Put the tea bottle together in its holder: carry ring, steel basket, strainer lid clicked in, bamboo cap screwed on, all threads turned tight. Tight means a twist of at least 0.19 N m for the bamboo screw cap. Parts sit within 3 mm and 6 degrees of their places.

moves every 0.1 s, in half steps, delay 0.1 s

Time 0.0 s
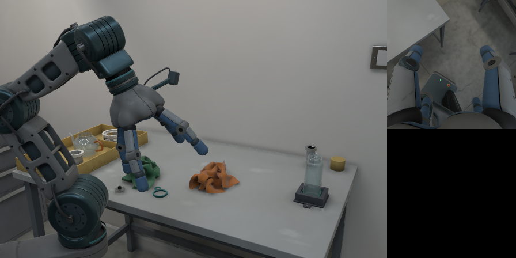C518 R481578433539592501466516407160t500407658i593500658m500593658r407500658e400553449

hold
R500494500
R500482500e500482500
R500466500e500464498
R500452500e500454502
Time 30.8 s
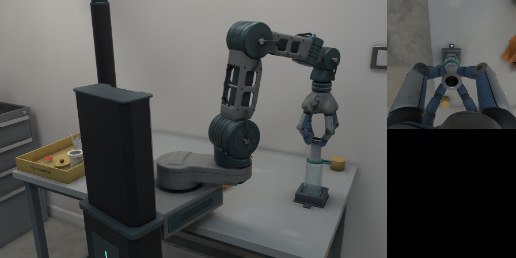C518 R598612545500600500471500596039t500471657i529500657m500530657r471500657e536527513

R500544500
R500542500
R500534500
R500526500
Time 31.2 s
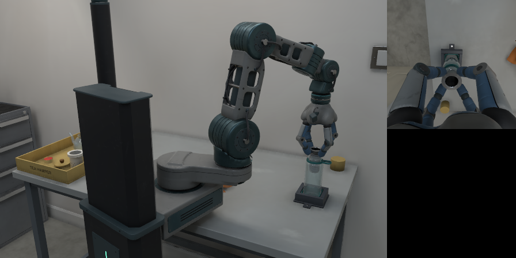C518 R597620545499600500471500596039t500471657i529500657m500530657r471500657e538528514

R500512500
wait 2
Rt500505498i491500497m500490496r509500497
Rt500499500i501500500m500501500r499500500
Rt500498500i502500500m500502500r498500500
Rt500496500i504500500m500504500r496500500
Rt500492500i507500500m500507500r493500500
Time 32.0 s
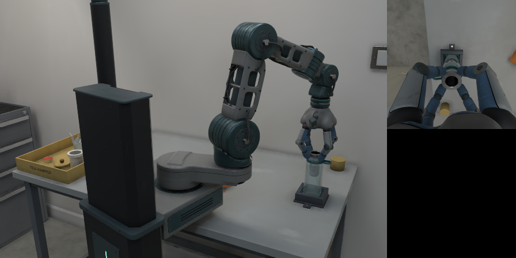C518 R597623545500600500471500596043t500470657i531500657m500531658r469500657e539528514

Ri507500500m500507500r492500500
Rm500505500r495500500
Rm500502500
R500496500
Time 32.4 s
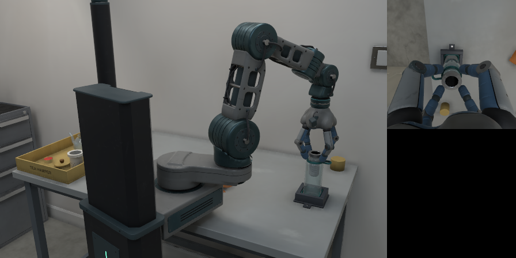C518 R597623545500600500471500596057t500462657i538500657m500538658r462500657e539528514

R500490500
R500480500
R500472500
R500466500
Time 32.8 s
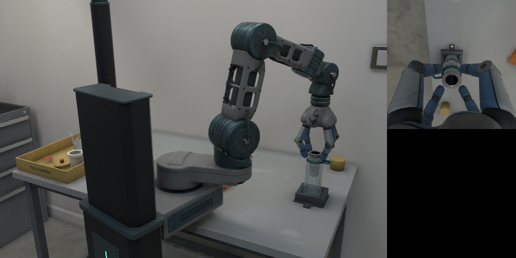C518 R597620545500600500471500596058t500462657i539500657m500538658r462500657e538527514

R500464500
R487466505501500498500t500511500i488500500m500488500r512500500e480498484
R468470514504500493500
R439476521507500488500t500511500i488500500m500487500r512500500
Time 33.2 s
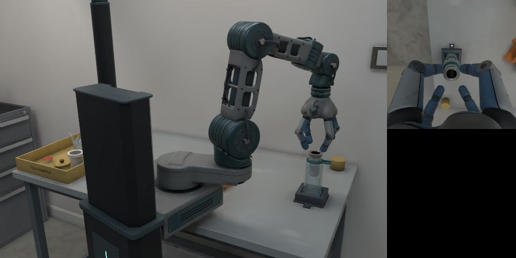C518 R597613545501600501471500596055t500463657i537500657m500537658r463500657e535527512

R416480534511500487500t500502500i498500499m500498499r502500499
R402488537514500488500t500504499i494500498m500493498r506500498
R398492536514500490500t500504500i495500500m500495500r505500500
R395496535515500494500i497500501m500496501r503500501
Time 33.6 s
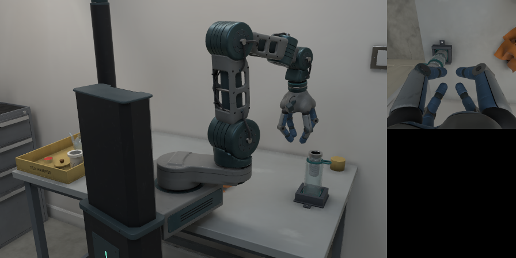C518 R578609552511599509471495596032t500474657i526500656m500525657r474500656e516528499

R395498533516500500500t500503501i498500501m500498501r502500501
R394500531517498504500t500502499i497500498m500496498r504500498e483526426
R394502531516498506500t500507497i488500495m500488495r512500495e514520426
R393504527513498511500t500502499i496500499m500496498r504500499e534510438
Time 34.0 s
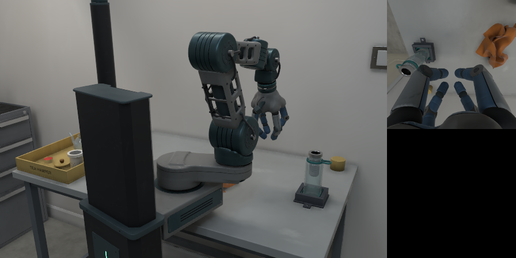C518 R556609559513597521471484594024t500478657i522500656m500521657r479500657e512533483

R393506527510498514500t500505498i492500497m500492497r507500497e547502457
R392506523506498517500t500507497i490500495m500489495r510500495e544490479
R392506523504496517500t500497502i505500503m500506503r495500503e539482499
R390508521502496516500t500495503i508500504r492500504e542486512
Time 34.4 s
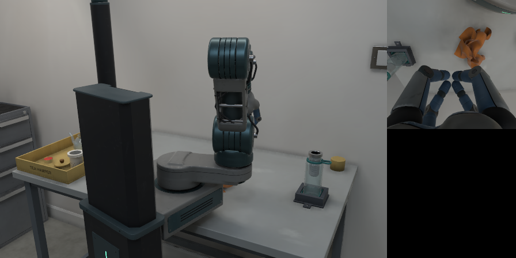C518 R534610565505596527472476593007t500485654i512500653m500511653r488500653e523533477

R389512519500498516500e548492525
R391512517498498517500
R392514513498498515500
R389514511498498515500
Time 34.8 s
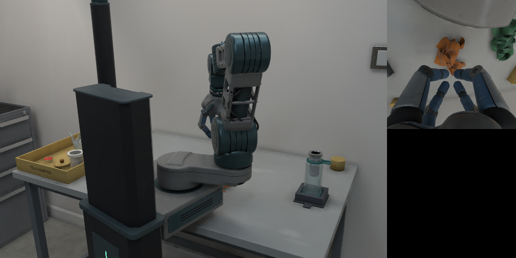C518 R514612568496596527473473592022t500479657i521500657m500520657r479500657e531531482

R389516511497496513500
R391518509495496514500
R390520505495498512500e505488596
R389522503492498508500e513492625
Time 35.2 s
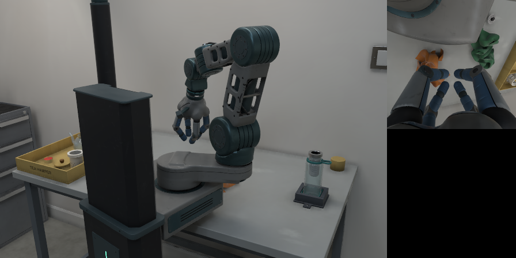C518 R491615570487596524474473593023t500479657i521500657m500521657r479500657e536529497

R391524503491498504500e496494639
R393528502490498502500e460492628
R392530496490500500500e428490607
R395534493487500497500e410494601
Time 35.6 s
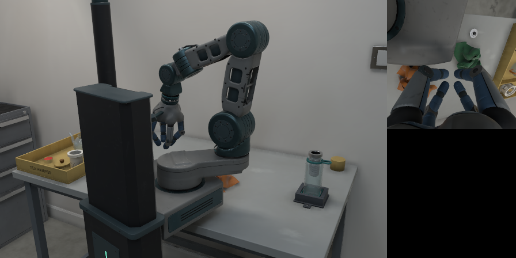C518 R465621570484597517474479594023t500479657i521500657m500521657r479500657e529526529

R398540495486498493500e400500601
R398546495487498491500e386504597
R401550492487500489500e375508585
R411560489489500488500e367512570
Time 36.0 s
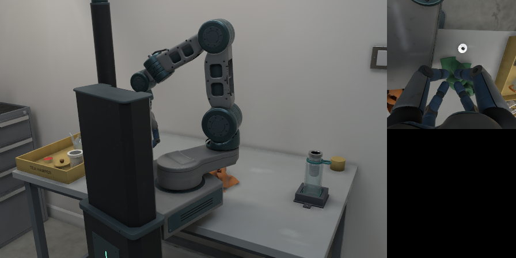C518 R447629569489599509473489596023t500479657i521500657m500521657r479500657e512526545

R421572491491500488500
R440574492491500490500
R466568494
R487548497498498499500
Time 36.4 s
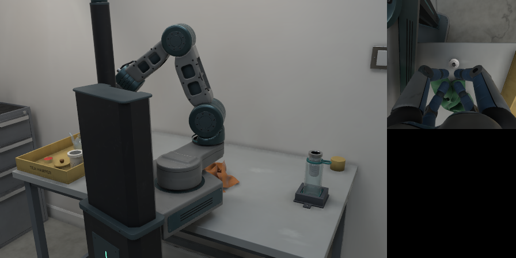C518 R429645567500600500473500596023t500479657i521500657m500521657r479500657e481532558

R498522500
hold
hold
hold
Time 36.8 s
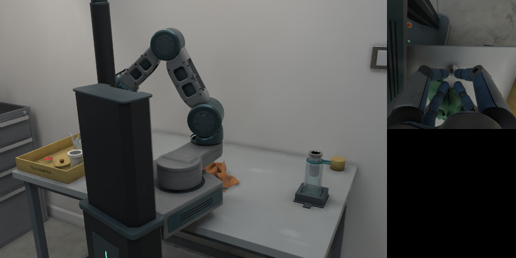C518 R428649566500600500472500596023t500479657i521500657m500521657r479500657e479533558

R500516500
R500532500
R500538500
R500536500
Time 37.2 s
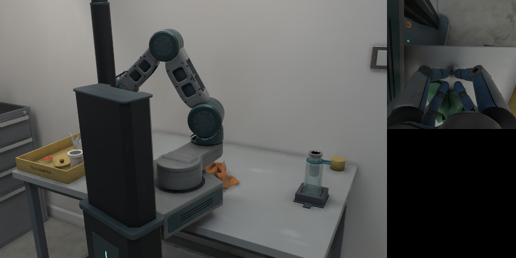C518 R428654566500600500472500596023t500479657i521500657m500521657r479500657e475535559

R500534500
R500528500
R500516500
hold
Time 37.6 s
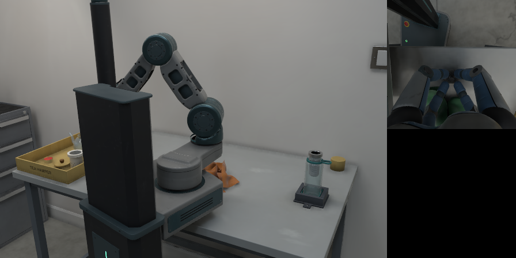C518 R428660566500600500472500596023t500479657i521500657m500521657r479500657e471537559

Rt500504500i496500500m500495500r505500500
hold
Rt500505500
R502506500t500505500i495500500m500494499r506500500
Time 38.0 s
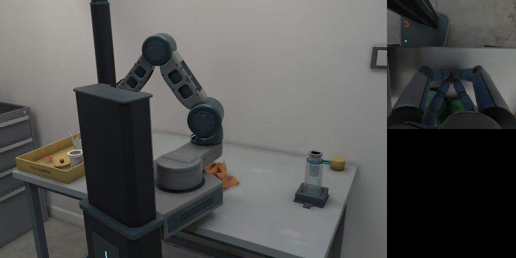C518 R428659566500600500472500596019t500481658i519500657m500519658r481500658e472537559

Rt500501500i500500499m500494500r501500500
Rt500503498i495500498m500495498r505500498
Rt500507496i490500495m500489494r510500494
Rt500511494i484500492m500484491r516500491
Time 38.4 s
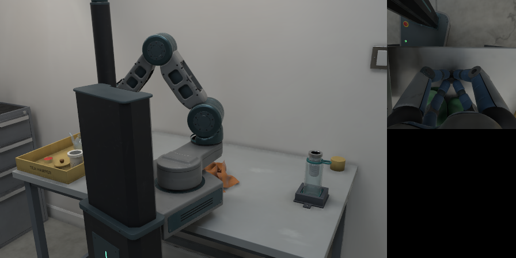C518 R428659567500600500472500596018t500481658i519500658m500518659r482500658e472537559

hold
hold
R502480500
R502450500
R504416499500500502500
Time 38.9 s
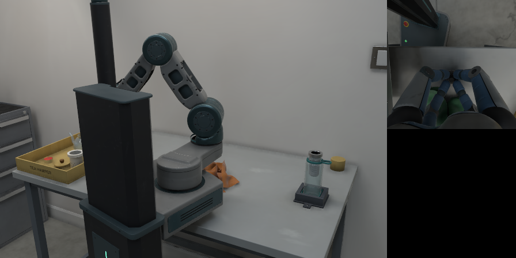C518 R428658566500600500472500596018t500481658i519500658m500518658r482500658e473536559

R512398497502500501500
R534398498505500505500
R555408498506500507500
R577420501509500510500
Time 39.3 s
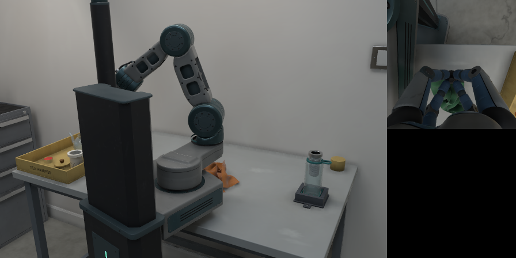C518 R433636566496600503472497596018t500481658i519500658m500518658r482500658e496528554

R590432506511500510500
R598444511511502510500
R602452512510502508500
R605458515512500505500
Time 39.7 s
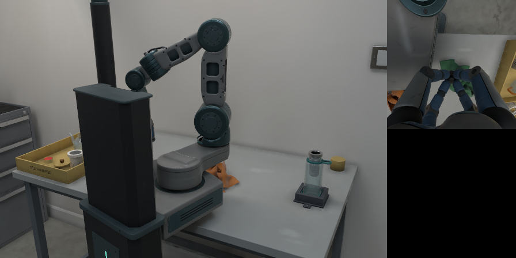C518 R451623568488599510474487596018t500481658i519500658m500518658r482500658e526527545

R605464515511500503500e613522424
R607468514510500500500e588518398
R610472512512502497500e561514373
R609474508512502497500e535512359
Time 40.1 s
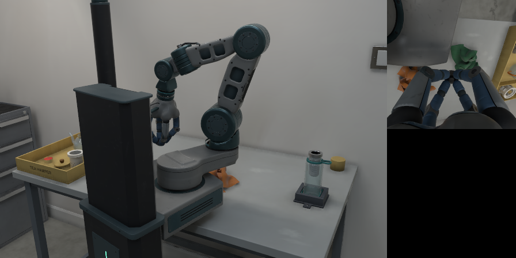C518 R471616571485597517474480594018t500481658i519500658m500518658r482500658e542530531

R608476504511502495500e507510354
R610478501508502492500e475504360
R609480497506502490500e448500375
R610482493504502491500e435500397
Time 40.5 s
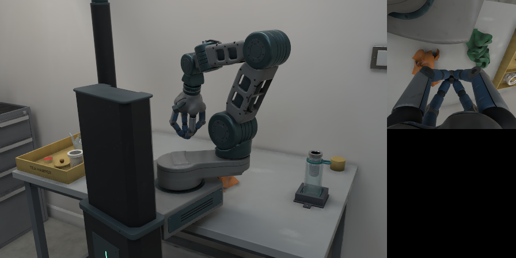C518 R494611572488596524474473593018t500481658i519500658m500518658r482500658e545532500

R609484491503502489500e428498419
R609486489503502487500e430496441
R607488483502502485500e431492464
R609490481500502484500e441492478
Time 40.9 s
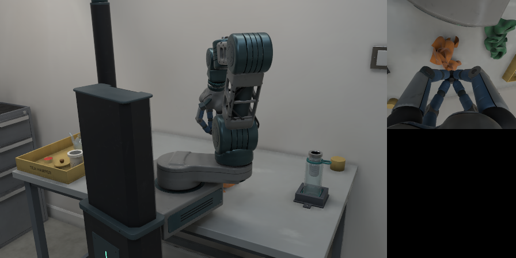C518 R517607570495596527473472592018t500481658i519500658m500518658r482500658e529532482

R608492479498502484500e449494494
R608492479496504483500
R607492475494504483500
R604494472490502486500
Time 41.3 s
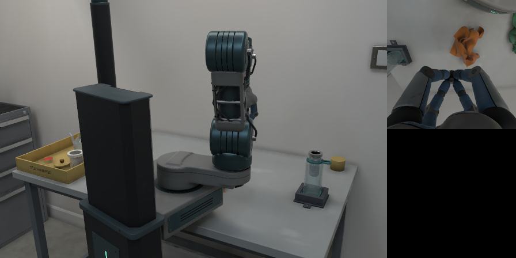C518 R540605566506596526472476593018t500481658i519500658m500518658r482500658e517530480

R606496471487502491500
R606500469486502495500
R605502467485502500500
R604504464484500502500
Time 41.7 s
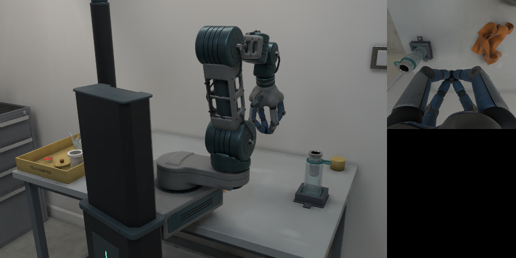C518 R565604558511598517472487595018t500481658i519500658m500518658r482500658e516527492

R604506462482500502500
R602510462483502506500
R598514465484502512500
R581520471486500512500
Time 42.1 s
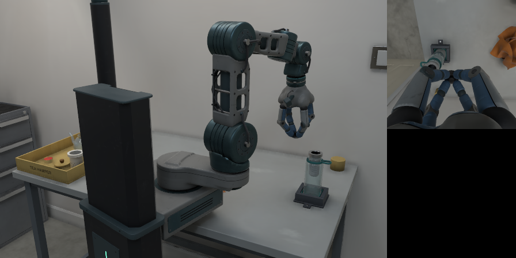C518 R587606549506600506473496596018t500481658i519500658m500518658r482500658e529527504

R561522481490500509500
R531514492
R511506501498500500500
hold
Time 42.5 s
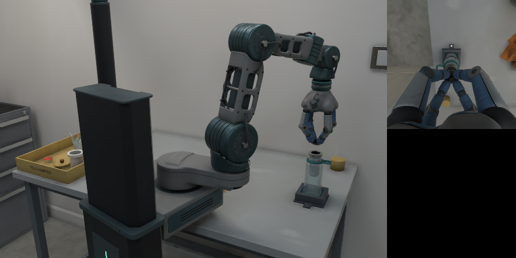C518 R598609544500600500473500596018t500481658i519500658m500518658r482500658e537528509

R499500502
hold
hold
hold
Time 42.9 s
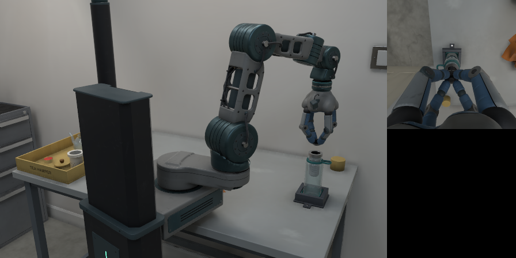C518 R598609545500600500472500596018t500481658i519500658m500518658r482500658e537528509

R499500502
hold
hold
hold
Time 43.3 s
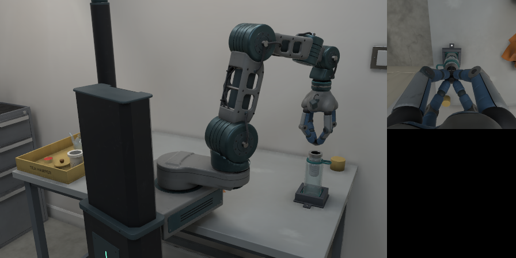C518 R597609545500600500472500596018t500481658i519500658m500518658r482500658e537528509

R500502500
R500506502
R500514502
R498520500
R500524500
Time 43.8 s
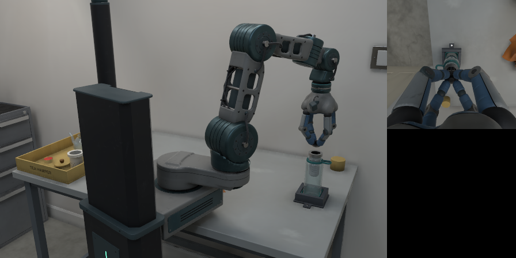C518 R597612545500600500472500596018t500481658i519500658m500518658r482500658e538528509

R500524500
R500524500
R500524500
R500520500
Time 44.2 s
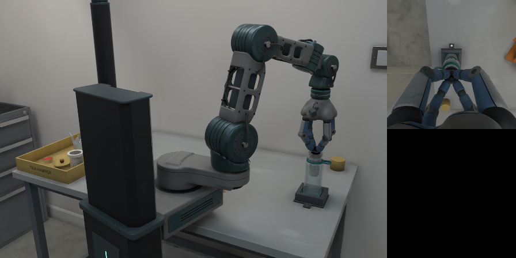C518 R597617545500600500472500596018t500481658i519500658m500518658r482500658e539529510

R500516500
R500516500
R500518500
R500518500
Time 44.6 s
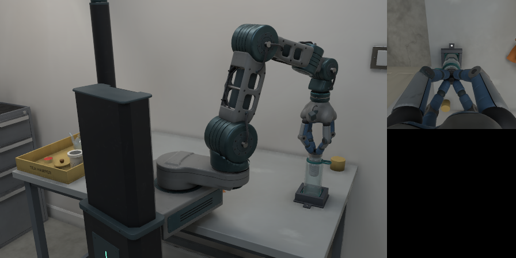C518 R597618545500600500472500596018t500481658i519500658m500518658r482500658e539529510

hold
R500510500
R500504500
R500498500
R500492500
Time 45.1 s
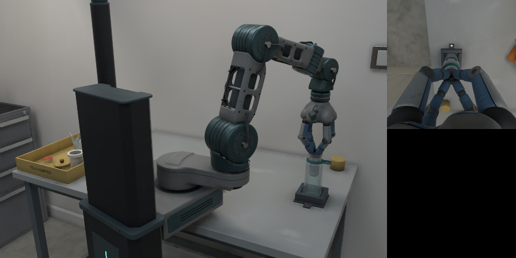C518 R597618545500600500472500596018t500481658i519500658m500518658r482500658e539529510

hold
hold
R500498500
hold
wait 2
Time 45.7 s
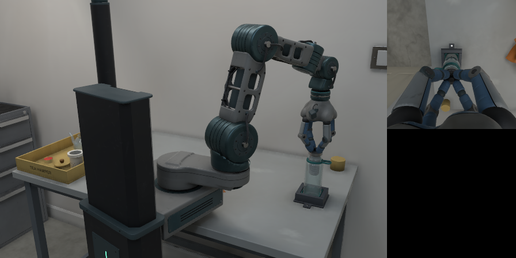C518 R597617545500600500472500596018t500481658i519500658m500518658r482500658e539529510

R500502500
R500504500
R500506500
R500506500
Rt500508496i489500494m500489494r511500494
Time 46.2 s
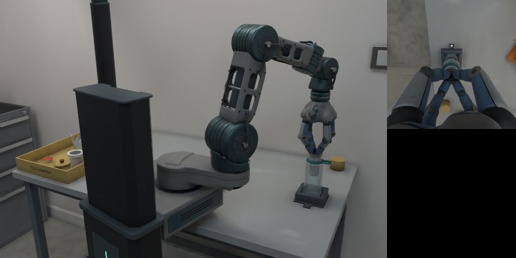C518 R597618545500600500472500596018t500481658i519500658m500518658r482500658e539529510

Rt500501499i497500498m500498498r502500498
Rt500496500i503500500m500504500r496500500
Ri504500500m500505500r495500500
Rt500495500i505500500m500506500r494500500
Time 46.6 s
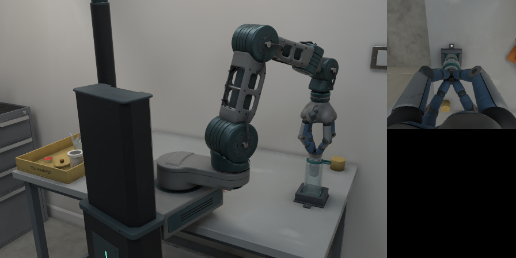C518 R597618545500600500472500596020t500480657i520500657m500519657r481500657e539529510

Rt500498500i503500500m500505500r497500500
Ri501500500m500502500
R500496500t500494500i506500500m500506500r494500500
R500474502501498498500t500482500i518500500m500517500r482500500
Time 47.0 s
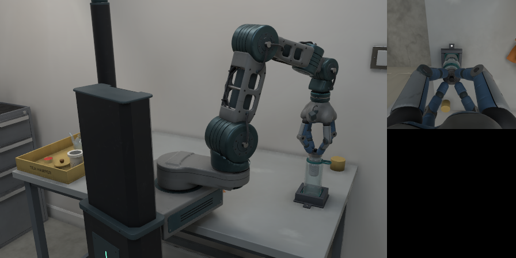C518 R597618545500600500472500596029t500476657i523500657m500524657r477500657e539529510

R504456507503496495500t500480500i520500500m500520500r479500500
R511464520507488488500i516500500
R520486532512480481500
R526502539513474476500r497500500e493502487
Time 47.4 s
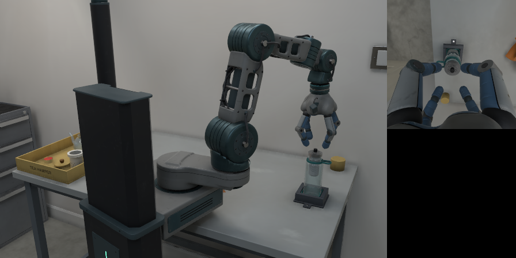C518 R600611549508600505464498593068t500456657i543500657m500543658r456500657e536528509

R527510541511472477500
R530514544509470477500
R534518551507468478500
R536524555503466481500
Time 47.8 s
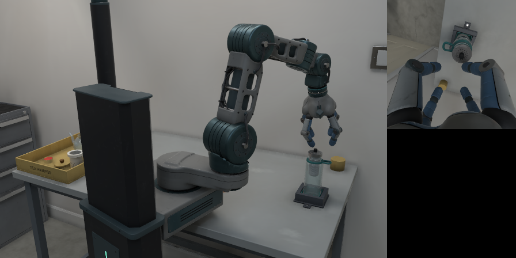C518 R606613558521597514447499585070t500456657i544500657m500544657r456500657e536528508

R539526556500464485500
R542530560497464488500
R544532561495464489500
R545532563493464489500
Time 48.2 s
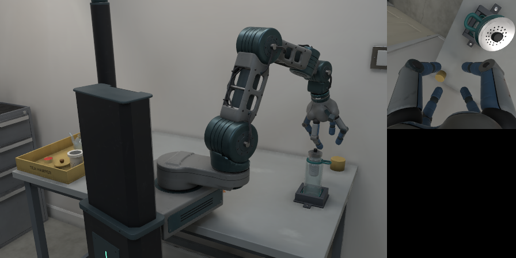C518 R616620571526595520425507566070t500456657i544500657m500544657r456500657e545532518

R545534563494464491500
R545536565495462489500
R545538563495462489500
R547538563495464487500
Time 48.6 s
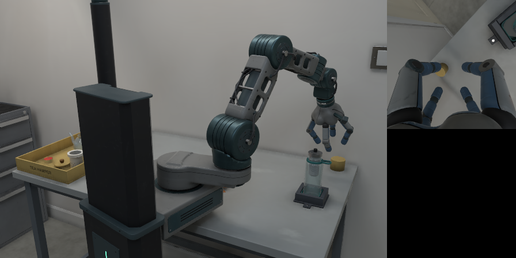C518 R625627585526594522411515542070t500456657i544500657m500544657r456500657e556539529

R550542566496466484500
R551546570496466484500
R552548567496466484500
R548546558497474486500
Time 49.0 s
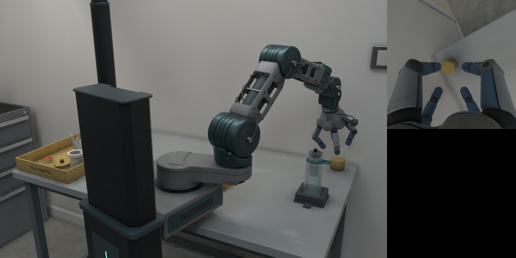C518 R634635597529592526405524521070t500456657i544500657m500544657r456500657e563546538

R538538544500484490500
R520522524500492494500
R508508508
R502500500
